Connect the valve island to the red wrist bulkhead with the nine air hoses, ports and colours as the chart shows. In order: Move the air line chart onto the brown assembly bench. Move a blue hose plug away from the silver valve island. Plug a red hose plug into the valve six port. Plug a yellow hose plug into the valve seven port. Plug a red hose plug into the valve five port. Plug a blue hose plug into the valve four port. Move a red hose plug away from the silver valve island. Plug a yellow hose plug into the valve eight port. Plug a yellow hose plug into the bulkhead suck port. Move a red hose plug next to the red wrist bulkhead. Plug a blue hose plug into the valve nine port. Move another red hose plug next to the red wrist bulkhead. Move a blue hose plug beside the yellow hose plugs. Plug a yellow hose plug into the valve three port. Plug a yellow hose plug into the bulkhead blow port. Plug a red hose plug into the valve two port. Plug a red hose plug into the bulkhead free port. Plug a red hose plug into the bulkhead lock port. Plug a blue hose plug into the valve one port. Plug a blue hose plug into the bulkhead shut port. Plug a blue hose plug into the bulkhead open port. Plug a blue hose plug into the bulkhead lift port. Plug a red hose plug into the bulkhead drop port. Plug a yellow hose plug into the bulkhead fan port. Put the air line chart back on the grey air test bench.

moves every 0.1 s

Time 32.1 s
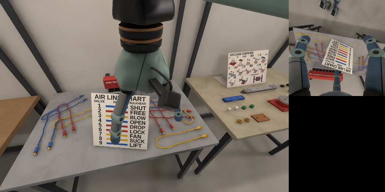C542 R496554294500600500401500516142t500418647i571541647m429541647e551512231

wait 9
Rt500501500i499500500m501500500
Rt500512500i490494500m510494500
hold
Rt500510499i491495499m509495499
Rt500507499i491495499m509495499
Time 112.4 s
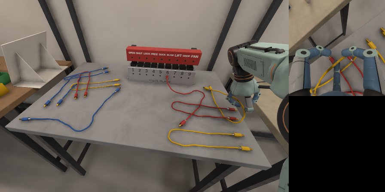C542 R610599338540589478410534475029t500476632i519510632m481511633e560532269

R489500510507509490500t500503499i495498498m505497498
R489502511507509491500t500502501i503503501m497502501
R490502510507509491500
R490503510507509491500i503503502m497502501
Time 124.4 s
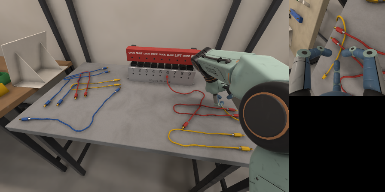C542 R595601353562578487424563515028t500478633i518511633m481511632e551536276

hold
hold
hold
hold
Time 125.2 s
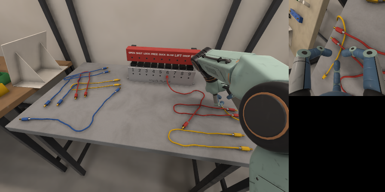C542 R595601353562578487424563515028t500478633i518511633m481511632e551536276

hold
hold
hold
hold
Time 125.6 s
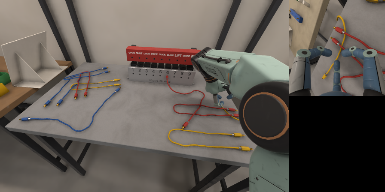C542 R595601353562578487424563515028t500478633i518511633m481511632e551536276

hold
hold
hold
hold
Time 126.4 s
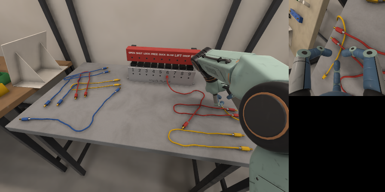C542 R595601353562578487424563515028t500478633i518511633m481511632e551536276

hold
R505499500503504500500
R510498500507509501500
R515497501511515502500
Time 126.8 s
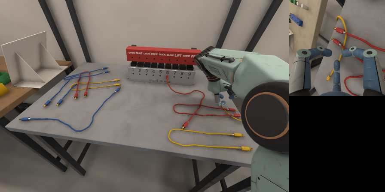C542 R598600353560579487425561527028t500478633i518511633m481511632e552536276

R518497501514519503500
R518498501515520503500
R517497500516520503500
R515497500515520503500
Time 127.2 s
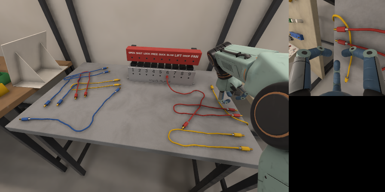C542 R606599353552584489437547562028t500478633i518511633m481511632e557537275

R515497500515520503500
R515498500514520503500
R514497500514521504500
R513497500514521504500
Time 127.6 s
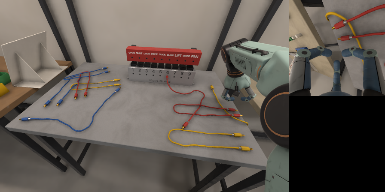C542 R612598353545589492459528587028t500478633i518511633m481511632e560537275

R513498500514521504500
R513498500514521504500
R513498500513521504500
R513497500512521504500
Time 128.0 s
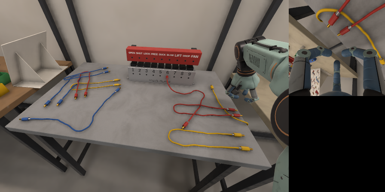C542 R616598353539592497485510598028t500478633i519511633m481511632e564536273

R513498500512522504500
R512498500512521504500
R512498500512521505500
R511498500512522505500
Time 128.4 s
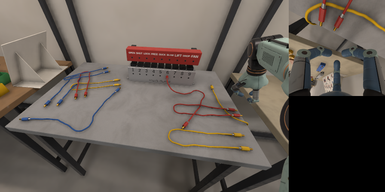C542 R622597353532595503523489597028t500478633i519511633m481511632e567536272

R512498500512522505500
R511498500511522506500
R511498500511522506500
R512499500511522506500
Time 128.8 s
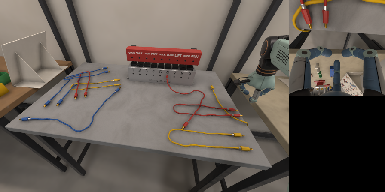C542 R627596354526596509555477580028t500478633i519511633m481511632e570536271

R512498500510522506500
R512498499510522506500
R511499500510522507500
R511498500510522507500
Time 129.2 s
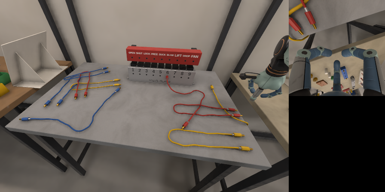C542 R632595354521596516581474552028t500478633i519511633m481511632e573536270

R511498500509522507500
R511498499509522508500
R511499500509522508500
R511499500509522508500
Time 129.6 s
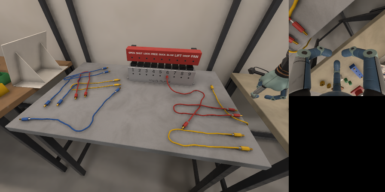C542 R637595354516596523596479518028t500478633i519511633m481511632e576536269

R511498500509522508500
R512498499509522508500
R512498500509522509500
R512498500508522510500
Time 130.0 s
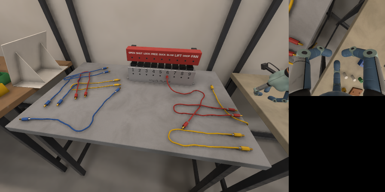C542 R641594354513594530599490487028t500478633i519511633m481511632e579536267

R512499500508522510500
R512499500508522509500
R512498499508522510500
R512498499508522511500
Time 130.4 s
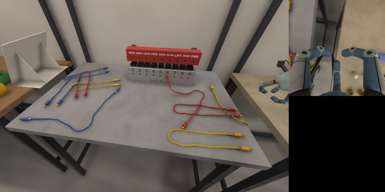C542 R647593354510592538586511450028t500478633i519511633m481511632e582537266

R512499500508521510500
R512499500508521510500
R512498500507521511500
R514498500508521512500
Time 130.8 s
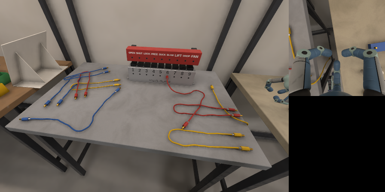C542 R652592354509589545563530428028t500478633i519511633m481511632e585537265

R514498500508521512500
R514498499508521512500
R514498500508520512500
R516498500508520513500
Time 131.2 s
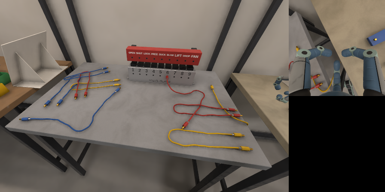C542 R659591354509584553530549418028t500478633i519511633m481511632e588538263

R517498500508520513500
R518498500508520513500
R518498500507519512500
R516498500506515509500
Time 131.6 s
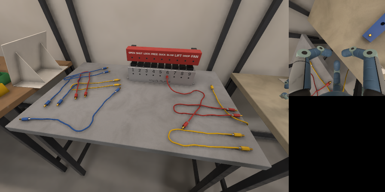C542 R666590354510580560495560420028t500478633i519511633m481511632e592541263

R512498500505511506500
R506499500503506504500
R502500501
hold
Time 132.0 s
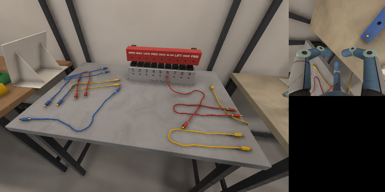C542 R669589355511578562486563423028t500478633i519511633m481511632e594542262

hold
hold
B501502500
B501506500
R499500500 B502511500
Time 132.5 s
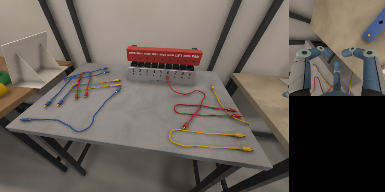C542 R669590355510578562487563423028t500478633i519511633m481511632e594542262

B503515500
B504519500
B505523500
B506526500
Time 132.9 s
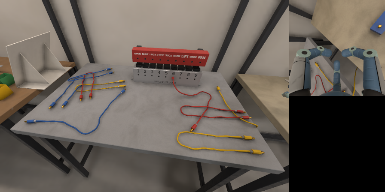C542 R669589355510578562487563423028t500478633i519511633m481511632e595542262

B506529500
B507531499
B507533499
B508535500
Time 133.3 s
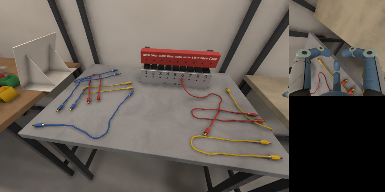C542 R669590355511578562487563423028t500478633i519511633m481511632e594542262

B508537500
B508537500
B508537500
B508537500
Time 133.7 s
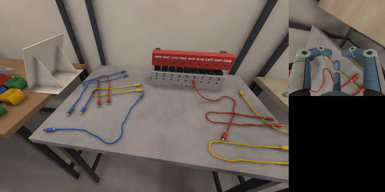C542 R669589355511578562487563423028t500478633i519511633m481511632e594542262

B508536499
B507534499
B507533500
B506531500
